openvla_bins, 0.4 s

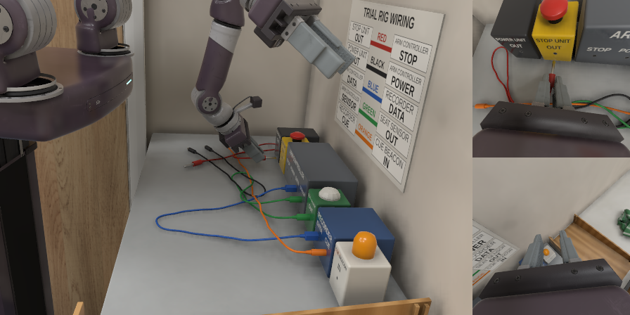R 130 -123 569, 66 73 -17, -52 29 -80, 34. L 58 -8 1177, 58 60 55, 8 63 -77, 12. Base. Camera 483, 6 -92 -38

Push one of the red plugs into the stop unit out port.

128 128 128 128 128 128 92 133 128 129 127 130 128 0 128 128 128
